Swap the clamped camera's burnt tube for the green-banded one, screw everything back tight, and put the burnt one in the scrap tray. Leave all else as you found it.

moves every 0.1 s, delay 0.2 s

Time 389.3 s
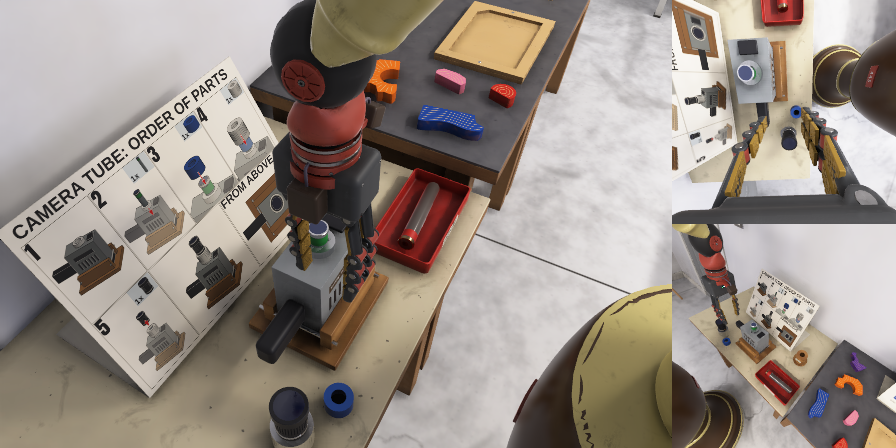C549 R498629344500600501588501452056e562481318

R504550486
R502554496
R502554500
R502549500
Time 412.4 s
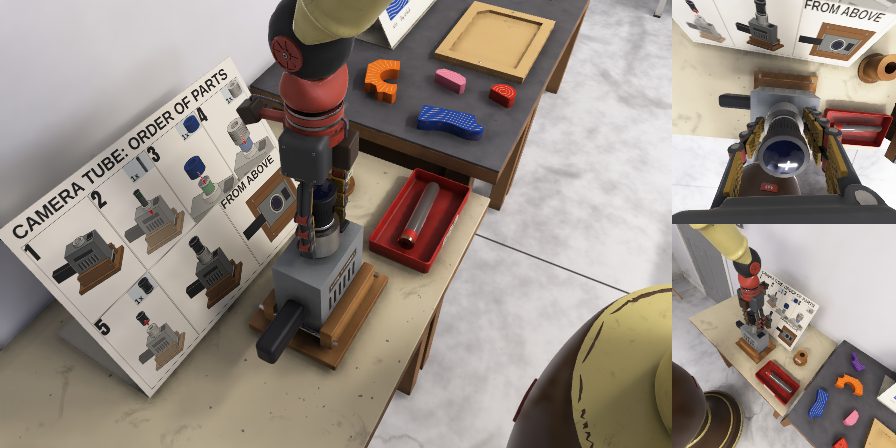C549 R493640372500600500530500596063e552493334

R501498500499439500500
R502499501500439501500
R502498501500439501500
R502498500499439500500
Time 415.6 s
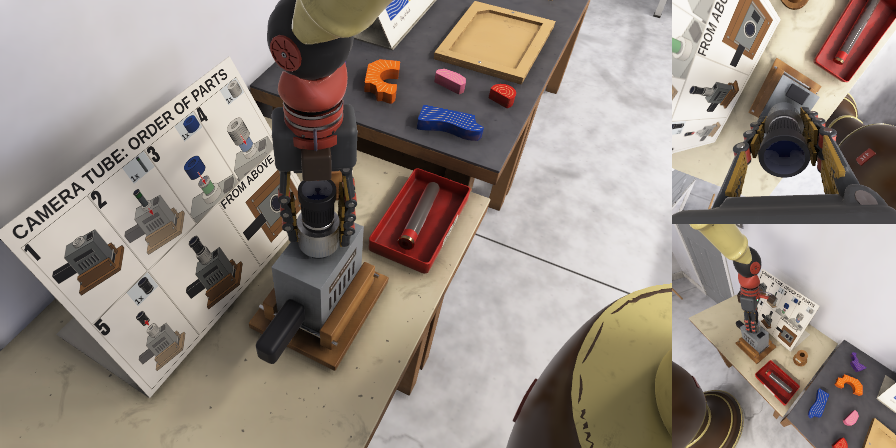C549 R493640372500600500600500497054e552493334

R502499500501561499500
R502499500500561500500
R502499500500562500500
R502498500500562500500
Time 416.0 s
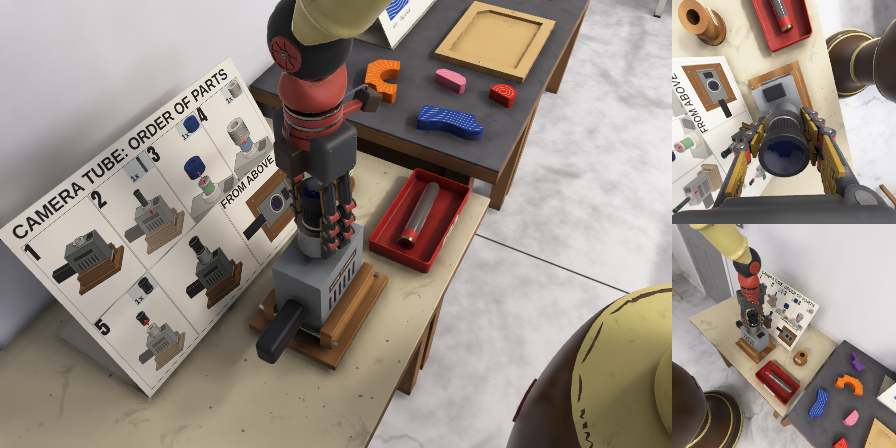C549 R493640372500600500560500420053e552493333

R502498500500561500500
R502498500500561500500
R502498500500561500500
R502498500501561499500
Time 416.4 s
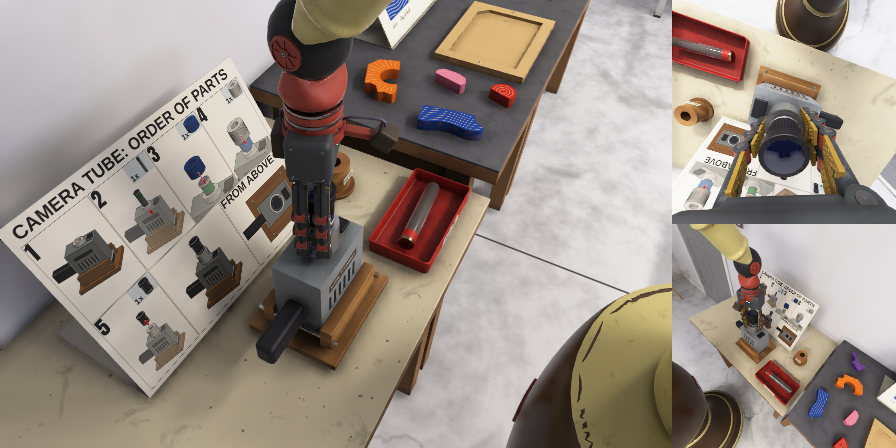C549 R493640372500600500475500403053e552493334

R502498500501562499500
R502498500500562499500
R502498500500561499500
R502498500500561499500
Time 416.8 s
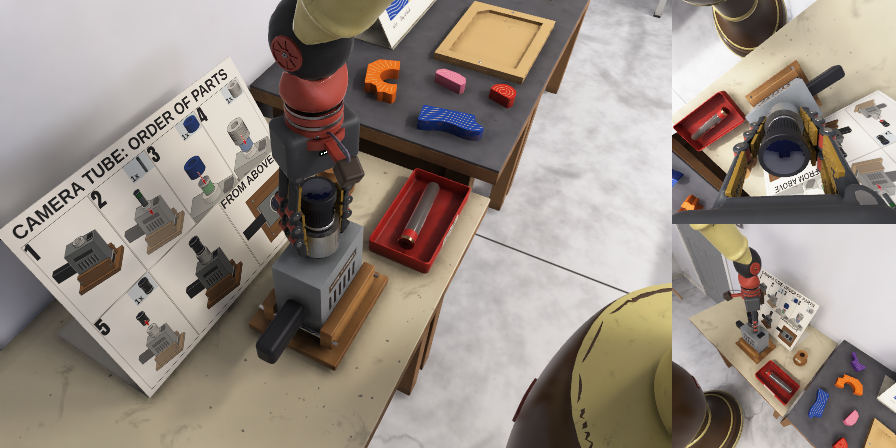C549 R493640372499600500405499470053e552493334

R502498500500561499500
R502498500500561499500
R501498500500561499500
R501498500500562499500
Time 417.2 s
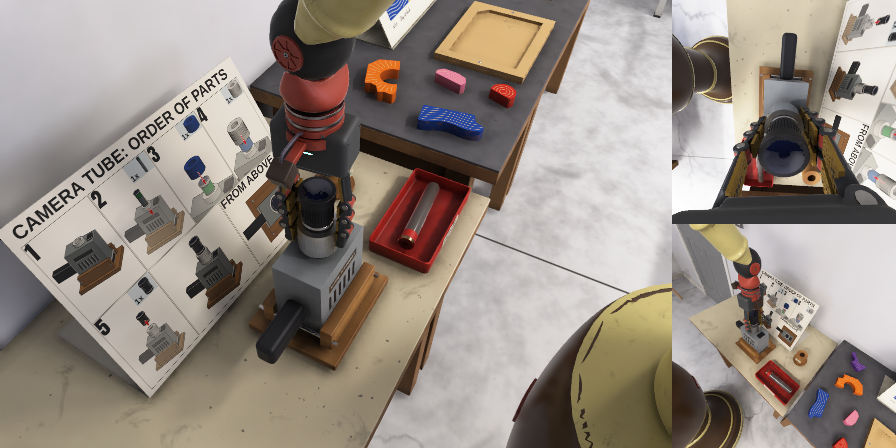C549 R493640372499600500411499546053e552493333

R501498500500562499500
R501498500500561500500
R501498500500557500514
R501498500500537500509
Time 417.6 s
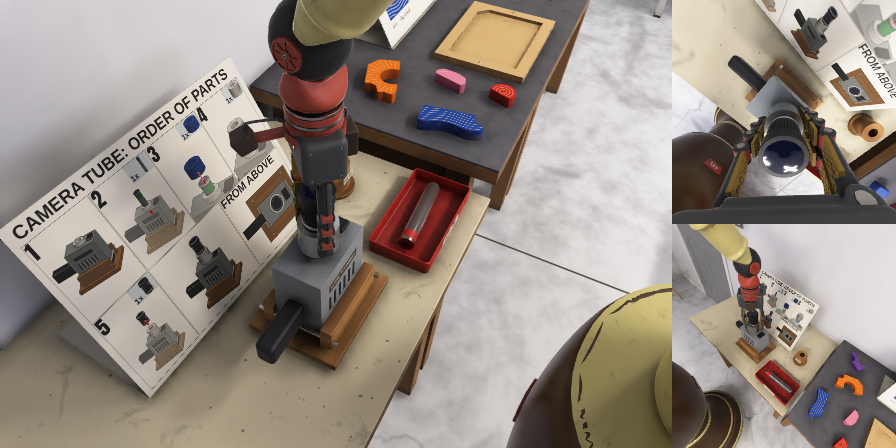C549 R493640372500600500492500600053e552493333

hold
hold
hold
R502498500500500500500
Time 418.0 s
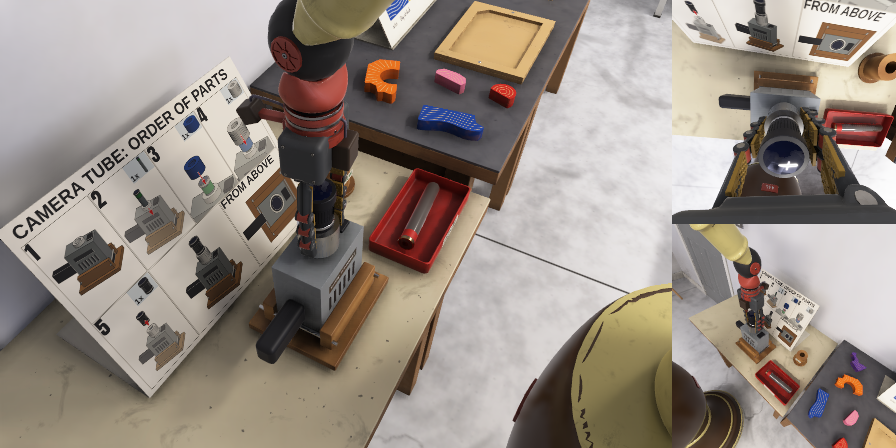C549 R493640372500600500535500594057e552493333

R502498500500496500500
R502498501500477500500
R501499501500456500500
R501499500500445500500
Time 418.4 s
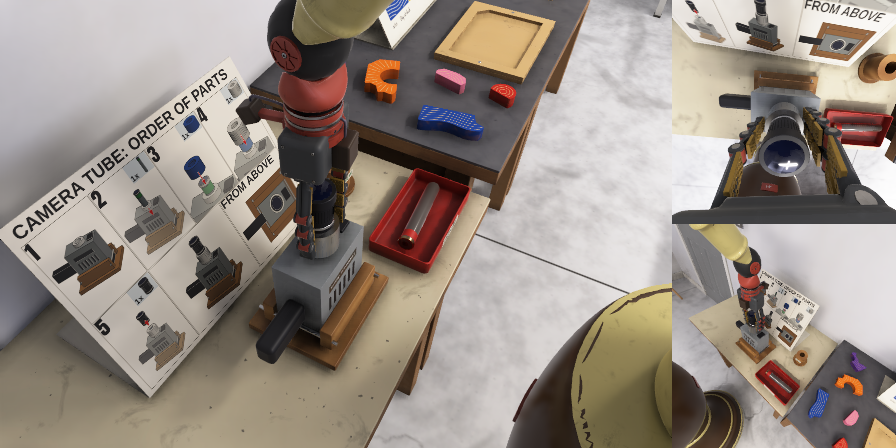C549 R493640372500600500533500594062e552493333

R501498500499443500500
R502498500499443500500
R502498500499443501500
R502499500500443501500
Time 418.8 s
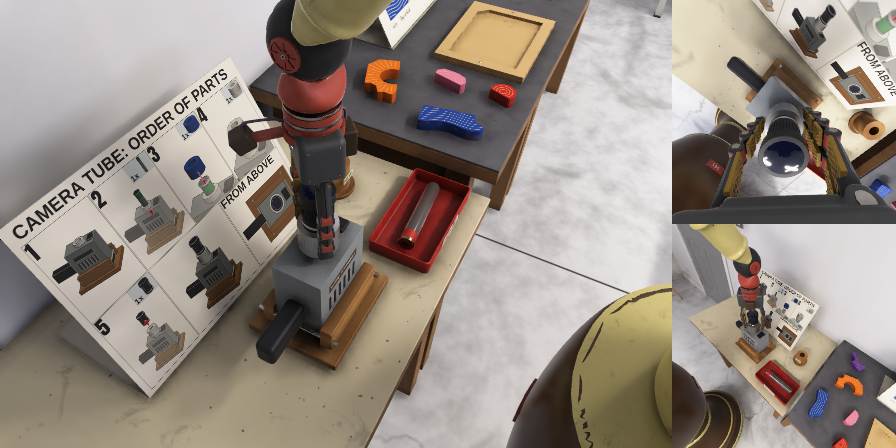C549 R493640372500600500463500593063e552493333

R501498500500443500500
R501499500500443500500
R501499501499443500500
R502499501499444500500
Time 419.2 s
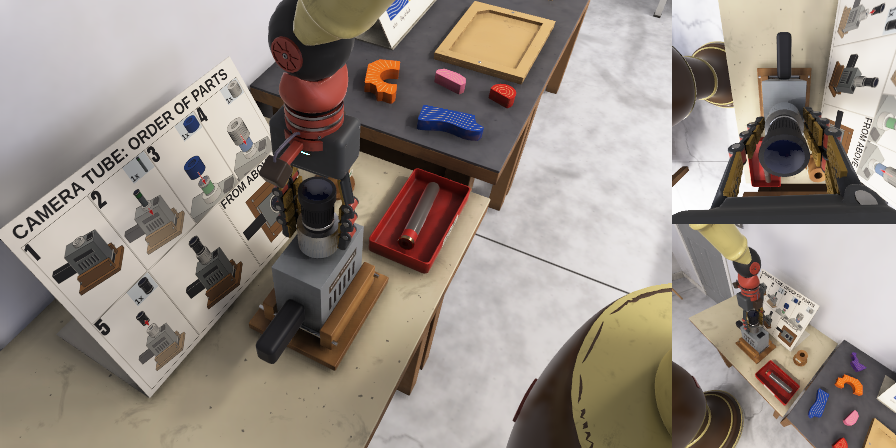C549 R493640372500600500406500534063e552493333

R502498500500444500500
R501498500500443501500
R501498500499443501500
R502498500499443500500
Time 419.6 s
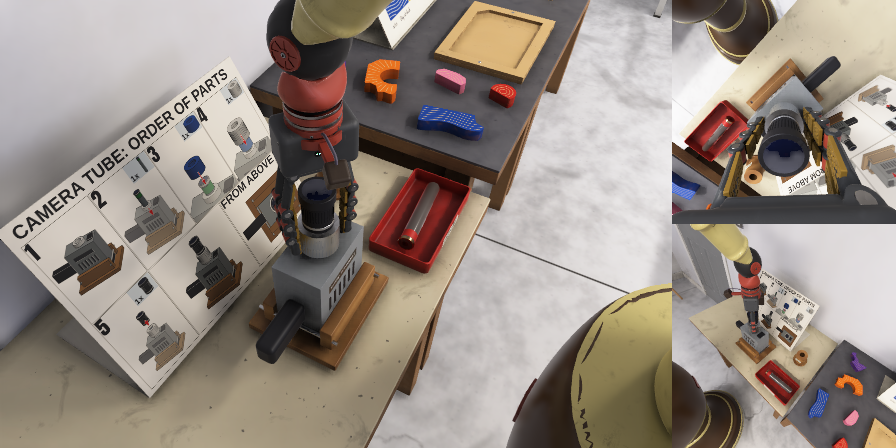C549 R493640372500600500417500445062e552493333

R502499500500443500483
R501499500500443500500
R501498500500447501500
R501498501500466501500
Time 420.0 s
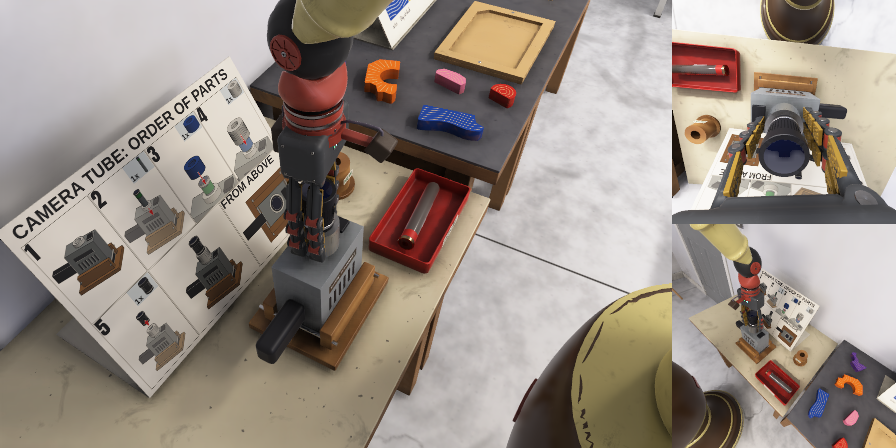C549 R493640372500600500485500401062e552493333

hold
hold
hold
hold
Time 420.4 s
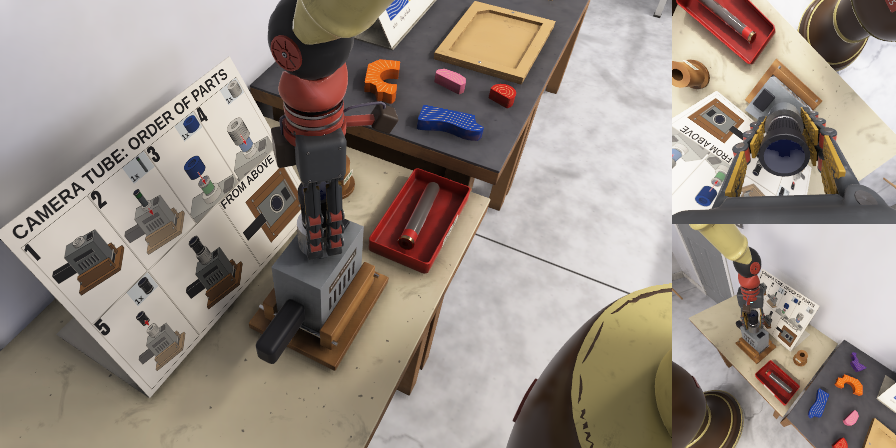C549 R493640372500600500526500403055e552493333

R502499500500500500500
hold
hold
R501499500500523500500
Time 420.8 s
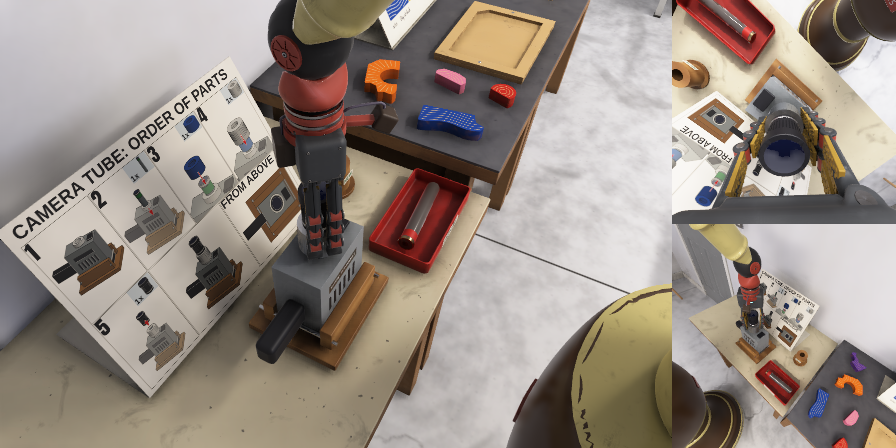C549 R493640372500600500525500403054e552493333

R501499500500546500500
R502499500500556500500
R502499500500557500500
R502499500500557500500
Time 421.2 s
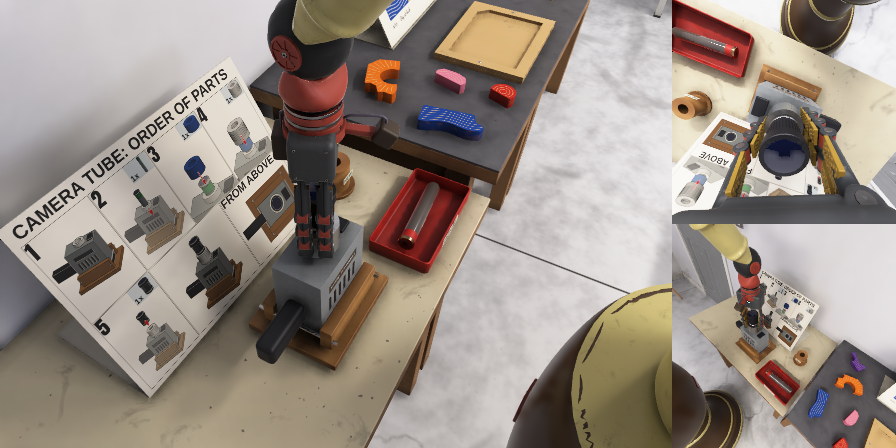C549 R493640372500600500473500404054e552493333

R502499500500557500500
R502499500500557499500
R502498500500557499500
R502498500501557499500
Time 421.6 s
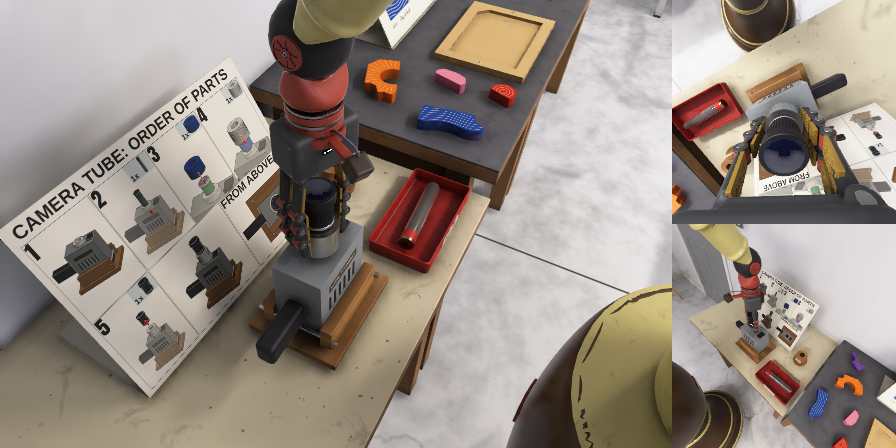C549 R493640372500600500410499456054e552493333

R502498500501557500500
R502498500501557500500
R502498500500557500500
R502498500500557500500
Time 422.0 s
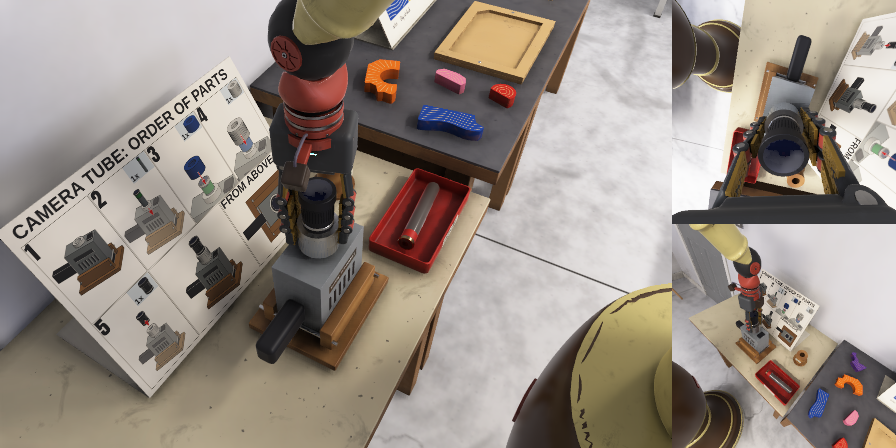C549 R493640372500600500404500527054e553493333

R502498500500557499500
R502498500500557499500
R501498500500557499500
R501498500500557500500
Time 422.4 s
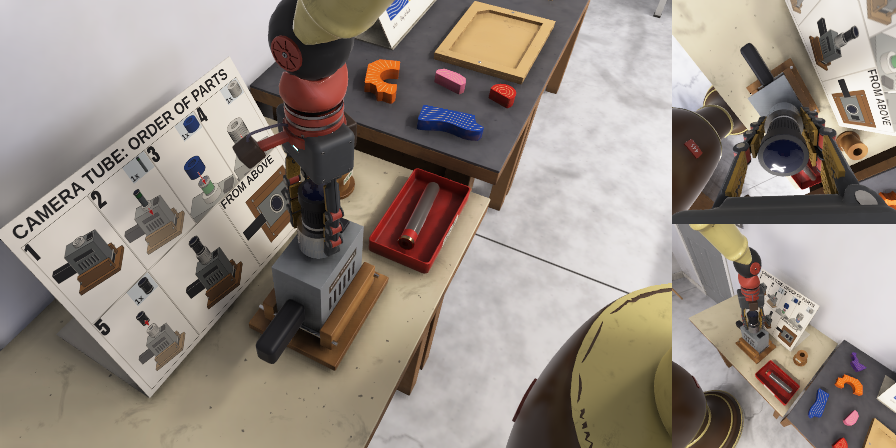C549 R493640372500600500465500594053e553493333

R501498500500554500500
R500498501501536500500
R502498500500515499500
hold
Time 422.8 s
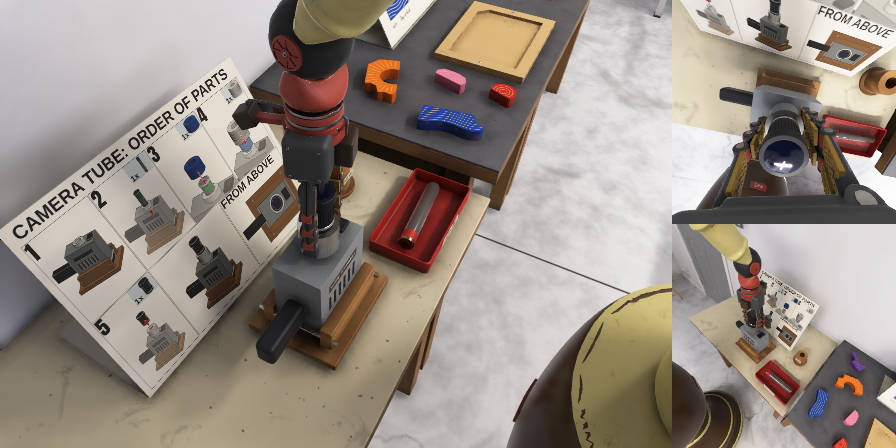C549 R493640372499600500532500595054e552494333

hold
R504498499500501500516
hold
Re491499506
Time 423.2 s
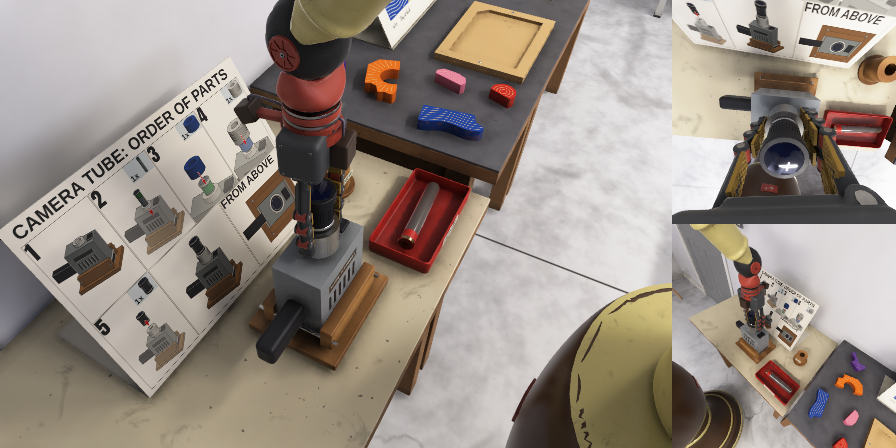C549 R493640372499600500535500594053e553493333

hold
hold
hold
R501497501500500500540
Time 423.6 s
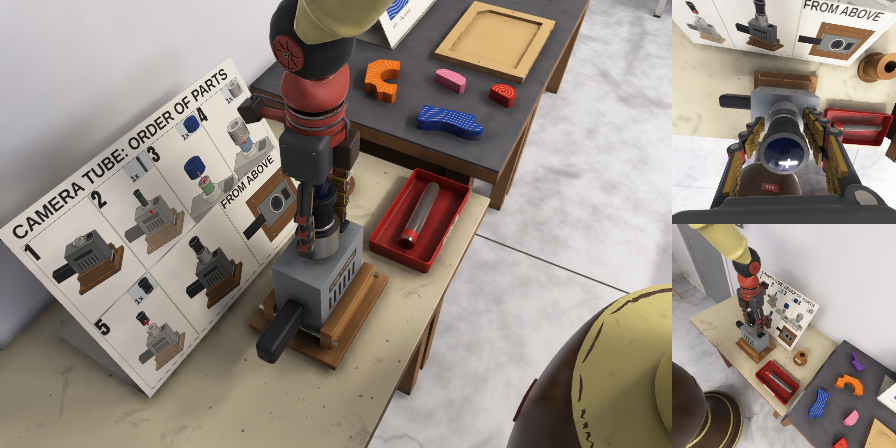C549 R493640372500600500536500593070e552493333

R501487501500500500540
R502475500500500500540
R501462500500500500540
R502453500500499500540
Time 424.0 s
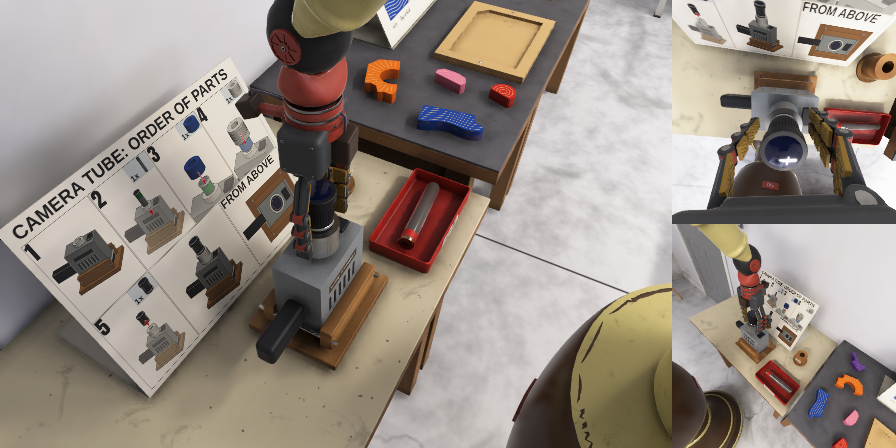C549 R493635372500600500536500593088e555491332

R502448499500499500536
R505447497
R513452489
R522459481499499499500
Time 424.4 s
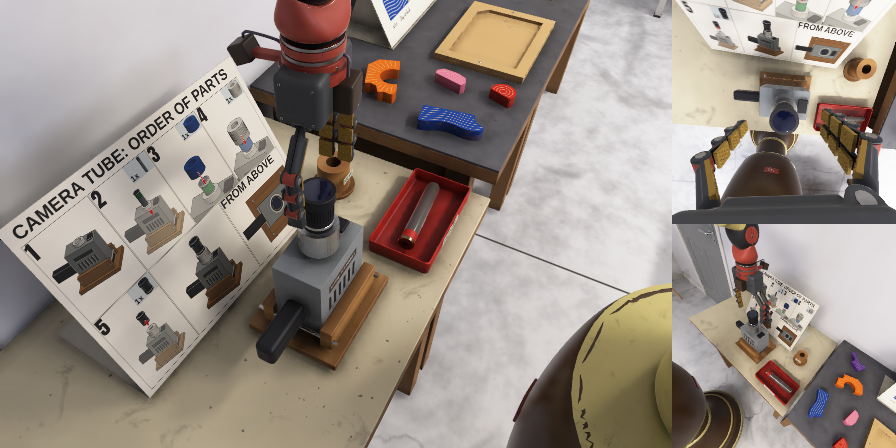C549 R494618371499600501535500594118e562485327

R526467476499498499500
R525474477
R519482483499498499500
R513488490
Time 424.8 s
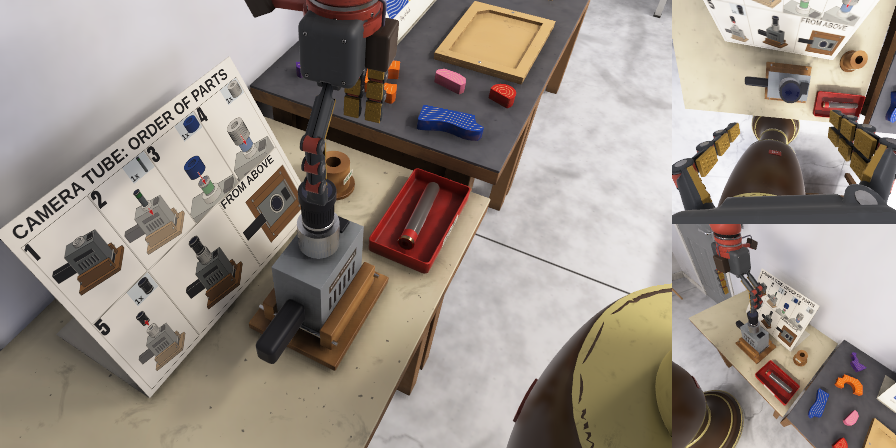C549 R502602364499600501534500594132e576478317

R507494496
hold
hold
hold
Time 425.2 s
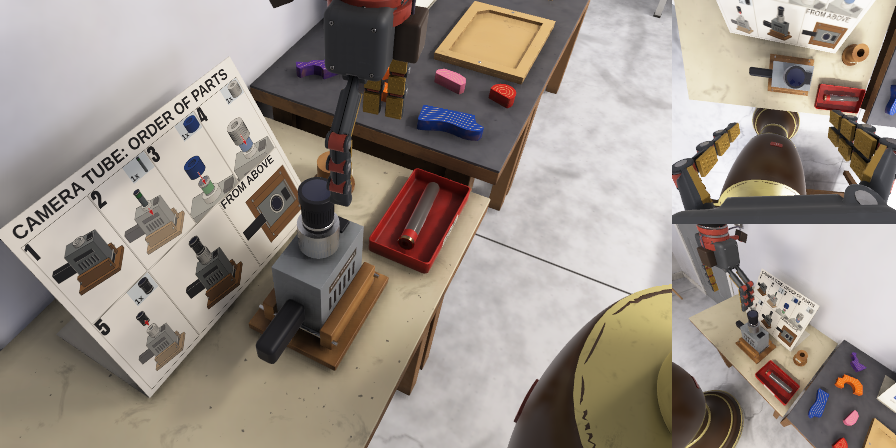C549 R506598360500600500532500595132e583477312

R502498499
hold
hold
hold
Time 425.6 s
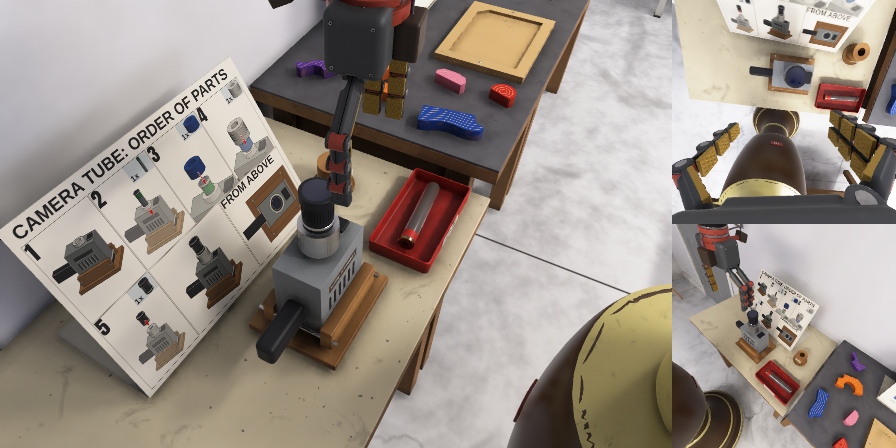C549 R506598359500600500532500595132e583476312

hold
hold
hold
hold
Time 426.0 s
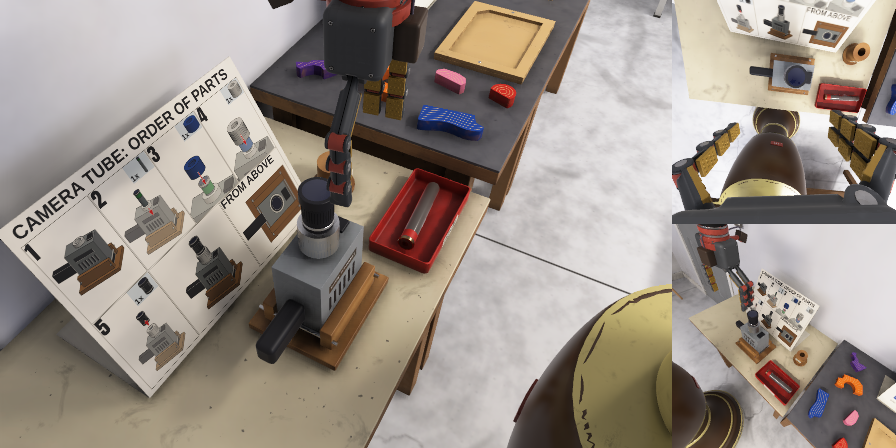C549 R506598360500600500532500595132e583476312

hold
hold
hold
